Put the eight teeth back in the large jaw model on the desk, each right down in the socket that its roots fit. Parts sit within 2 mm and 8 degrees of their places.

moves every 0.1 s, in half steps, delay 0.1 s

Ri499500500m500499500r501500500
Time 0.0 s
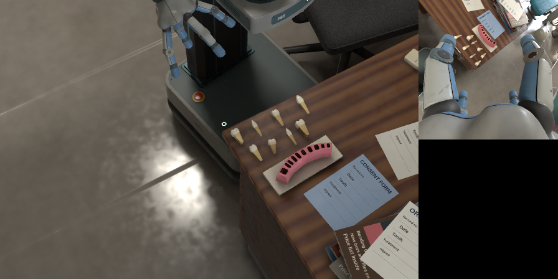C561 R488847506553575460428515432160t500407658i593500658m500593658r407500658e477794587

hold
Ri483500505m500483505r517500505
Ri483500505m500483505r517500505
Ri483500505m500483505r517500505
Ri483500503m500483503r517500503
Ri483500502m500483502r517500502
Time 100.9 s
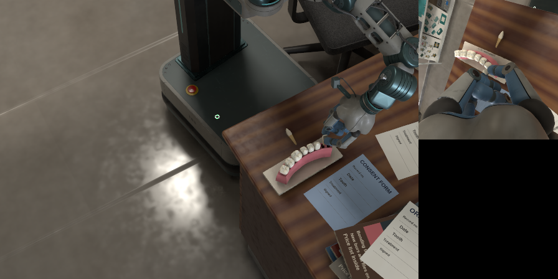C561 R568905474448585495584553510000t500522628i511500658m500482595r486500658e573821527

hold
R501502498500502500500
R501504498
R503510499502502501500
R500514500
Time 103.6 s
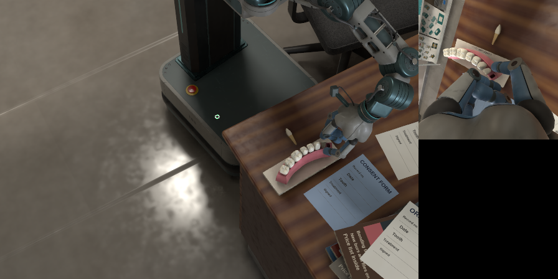C561 R569914474447585494584553507000t500522628i522500657m500482595r478500657e573826526

R494476503473510499500
R485478508467512498500
R482486513465512497500e461478538
R477492517465512493500e454480539
R476496519465512490500e452480542
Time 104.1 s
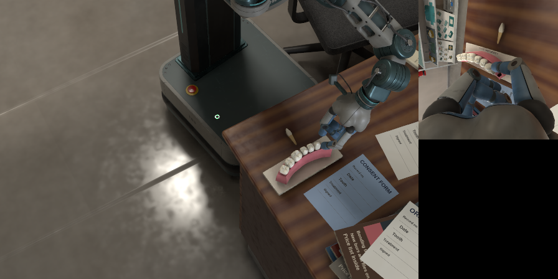C561 R566909475447581476585550484000t500522628i522500657m500482595r478500657e564820535

R479498518466512486500e454484539
R481500519467512485500
R479502518467510482500
R480504516469508478500
R481504517471508478500
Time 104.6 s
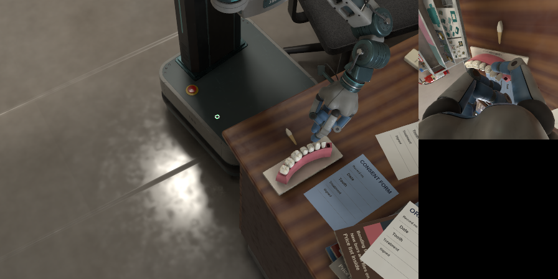C561 R560909479455578456588529462000t500522628i522500657m500482595r478500657e552815545

R480504516472508476500
R482506515474508472500
R480504516475508470500
R480506516478506470500
R482508515479506468500
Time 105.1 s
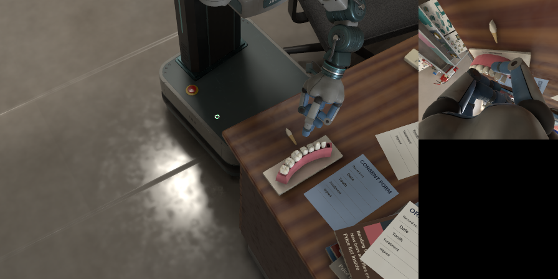C561 R556910483470574440588497452000t500522628i522500657m500482595r478500657e542811555

R483508514482506465500
R483508514485504465500
R481508515485504465500
R481510515488504464500
R483510514491504463500e472488510
